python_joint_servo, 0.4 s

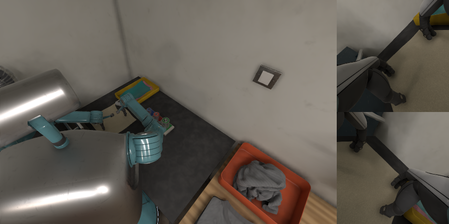R joints 48 11 -42 74 34 -61 0, 589 -54 18, 1 1 -100, 81 59 2, 65, tips 15 7 124, 21 87 126, 4 87 125. L joints 79 16 -105 96 38 -94 125, 488 88 17, 1 1 -100, -82 -58 -1, 66, tips 15 -6 125, 21 -87 126, 4 -87 125. Torso joints 305. Base. Camera -204 -274 903, 64 -10 -76, -15 -99 1
right.servo_j([0.837, 0.200, -0.742, 1.290, 0.597, -1.066, -0.004])
right.gripper.move(0.065)
right.move_thumb(0.015, 0.007, 0.124)
right.move_index(0.021, 0.087, 0.126)
right.move_middle(0.004, 0.087, 0.125)
left.servo_j([1.375, 0.286, -1.826, 1.682, 0.658, -1.640, 2.173])
left.gripper.move(0.066)
left.move_thumb(0.015, -0.006, 0.125)
left.move_index(0.021, -0.087, 0.126)
left.move_middle(0.004, -0.087, 0.125)
torso.move(0.305)
base.move(0.000, 0.000, 0.000)

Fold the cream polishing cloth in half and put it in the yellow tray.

right.servo_j([0.834, 0.194, -0.744, 1.266, 0.597, -1.046, -0.014])
left.servo_j([1.363, 0.281, -1.831, 1.663, 0.648, -1.626, 2.171])
left.gripper.move(0.067)
left.move_thumb(0.015, -0.005, 0.125)
